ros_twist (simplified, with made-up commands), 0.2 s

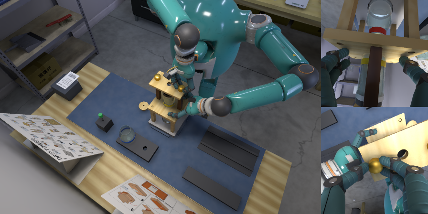R 452 15 335, 0 0 -100, -47 -88 0, 17, tips 0 -18 145, 12 16 146, -12 17 146. L 447 0 192, -18 -75 -63, 98 -17 -7, 91, tips 0 54 146, 12 -53 146, -12 -53 147. Base. Camera 913 129 943, -48 -22 -85, -37 93 -3

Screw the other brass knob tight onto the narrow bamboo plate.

right_twist: {linear: {x: 0.000, y: 0.000, z: 0.000}, angular: {x: 0.00, y: 0.00, z: 0.00}}
right_gripper: {position: 0.004}
right_thumb: {thumb_x: 0.000, thumb_y: -0.086, thumb_z: 0.030}
right_index: {index_x: 0.000, index_y: 0.065, index_z: 0.020}
right_middle: {middle_x: 0.000, middle_y: 0.070, middle_z: 0.020}
left_twist: {linear: {x: 0.000, y: 0.000, z: 0.000}, angular: {x: 0.00, y: 0.00, z: 0.00}}
left_gripper: {position: 0.087}
left_thumb: {thumb_x: 0.000, thumb_y: 0.000, thumb_z: 0.000}
left_index: {index_x: 0.000, index_y: 0.000, index_z: 0.005}
left_middle: {middle_x: 0.000, middle_y: 0.000, middle_z: 0.000}
cmd_vel: {linear: {x: 0.000, y: 0.000}, angular: {z: 0.00}}
